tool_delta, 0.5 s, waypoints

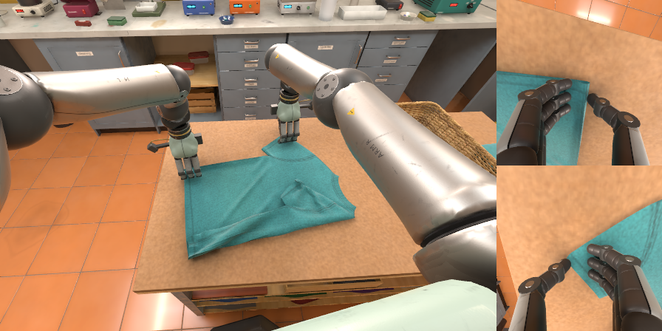R 131 568 626, 1 100 -4, 22 -5 -97, 25, tips 0 -22 145, 23 21 146, 0 20 147, -23 20 147. L -182 568 467, 2 100 -5, -22 5 97, 24, tips 0 21 145, 23 -20 146, 0 -20 146, -23 -20 147. Base. Camera 587, 0 76 65, 100 0 0

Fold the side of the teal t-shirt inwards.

R501507503500500500481t500509500i500491500m500489499r500491500 L500492504501500500478t500494501i500507501m500507501r500509500 B500500500
